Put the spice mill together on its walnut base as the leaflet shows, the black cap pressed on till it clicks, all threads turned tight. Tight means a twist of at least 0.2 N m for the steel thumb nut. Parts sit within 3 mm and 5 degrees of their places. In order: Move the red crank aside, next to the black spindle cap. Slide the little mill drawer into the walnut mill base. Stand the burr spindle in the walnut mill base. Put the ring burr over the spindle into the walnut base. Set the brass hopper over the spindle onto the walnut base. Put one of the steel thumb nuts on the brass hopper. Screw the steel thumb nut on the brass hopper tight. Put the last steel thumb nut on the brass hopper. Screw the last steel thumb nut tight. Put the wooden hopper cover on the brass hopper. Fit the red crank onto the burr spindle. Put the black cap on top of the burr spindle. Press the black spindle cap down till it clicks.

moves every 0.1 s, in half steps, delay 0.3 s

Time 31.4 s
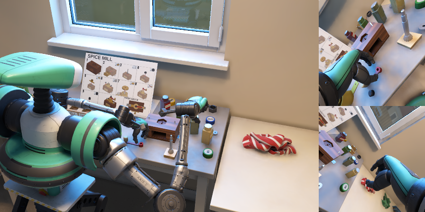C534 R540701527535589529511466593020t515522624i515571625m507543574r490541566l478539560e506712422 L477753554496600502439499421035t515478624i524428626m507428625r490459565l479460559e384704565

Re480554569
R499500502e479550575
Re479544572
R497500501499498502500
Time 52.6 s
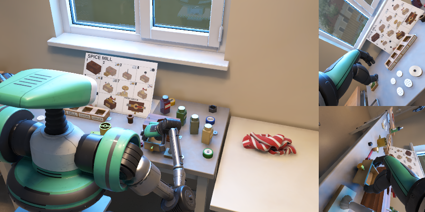C534 R494754549515588545405500531066t514505624i524585625m506586625r490543556l478542551e517735445 L351701582493589545444534425035t515478624i524428626m506428625r490460566l479461560e295663471

hold
hold
hold
R499498497500504500500
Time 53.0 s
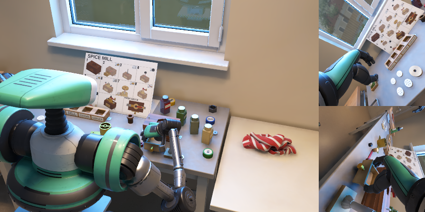C534 R494753548515588545405500531066t514505624i524585625m506586625r490543556l478542551e517735443 L351701582493589545444534425035t515478624i524428626m506428625r490460566l479461560e295663471

R499496497500506500500
hold
R501498503
R502498505
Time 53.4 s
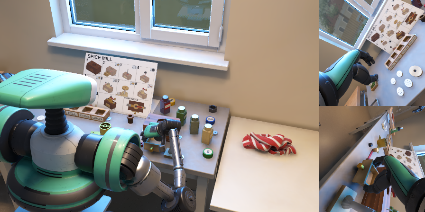C534 R494753548515588545405500532066t515505624i524586625m506586625r490543556l478542551e517735443 L351701582493589545444534425035t515478624i524428626m506428625r490460566l479461560e295663471

R504498506
R502498505
R501500507
R503500508
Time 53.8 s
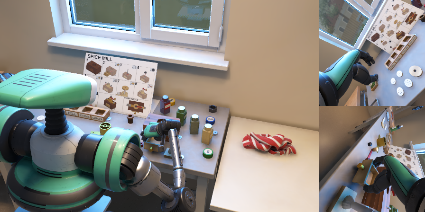C534 R494753548516588545406500534066t515505624i524586625m506586625r490543556l478542551e517735443 L351701582493589545444534425035t515478624i524428626m506428625r490460566l479461560e295663471

R503500511
R505498512
R506500514
R501500498t497530496i499482498
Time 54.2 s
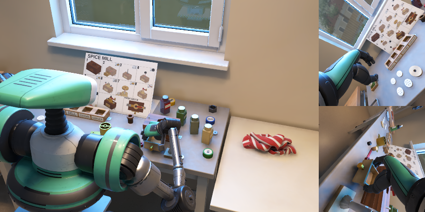C534 R494753549516588545406500534066t516505624i524586625m506586625r490543556l478542551e517735445 L351701582493589545444534425035t515478624i524428626m506428625r490460566l479461560e295663471

hold
R502502496t495530496
hold
hold
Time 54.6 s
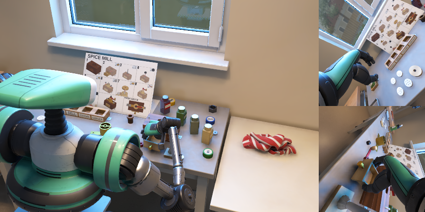C534 R494753550516588545406500534066t520505624i524587625m506586625r490543556l478542551e517734446 L351701582493589545444534425035t515478624i524428626m506428625r490460566l479461560e295663471

hold
R498500495
R495502488
R495502488
